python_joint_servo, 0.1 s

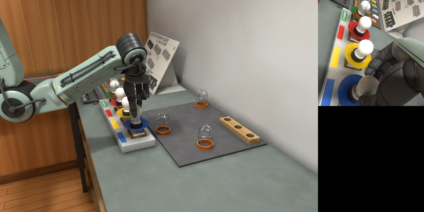R joints 3 5 113 39 -106 -66, 478 108 133, 1 0 -100, 21 98 1, 40, tips 19 27 149, 31 85 150, 9 86 149, -13 49 79. Torso joints 722. Base. Camera 419 -762 512, 15 91 -39, 98 -17 -3
arm.servo_j([0.046, 0.084, 1.977, 0.674, -1.859, -1.147])
arm.gripper.move(0.040)
arm.move_thumb(0.019, 0.027, 0.149)
arm.move_index(0.031, 0.085, 0.150)
arm.move_middle(0.009, 0.086, 0.149)
arm.move_ring(-0.013, 0.049, 0.079)
torso.move(0.722)
base.move(0.000, 0.000, 0.000)

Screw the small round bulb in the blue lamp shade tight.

arm.servo_j([0.024, -0.009, 2.082, 0.565, -1.699, -0.890])
arm.gripper.move(0.023)
arm.move_thumb(0.021, 0.038, 0.147)
arm.move_index(0.030, 0.082, 0.149)
arm.move_middle(0.008, 0.082, 0.149)
arm.move_ring(-0.013, 0.049, 0.076)
